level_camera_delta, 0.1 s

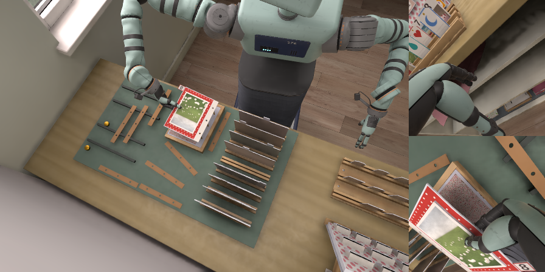R -200 960 514, 88 15 -45, -13 99 9, 0, tips 12 32 105, 17 44 106, 3 45 106. L 520 1111 430, 0 100 1, 26 -1 96, 81, tips 13 10 103, 18 -89 104, 3 -90 105. Base. Camera 1832, -10 92 37, 99 10 0

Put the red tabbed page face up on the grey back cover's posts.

R501506500500500500501t502513495i499491497m500495498 L500500500 B500500500
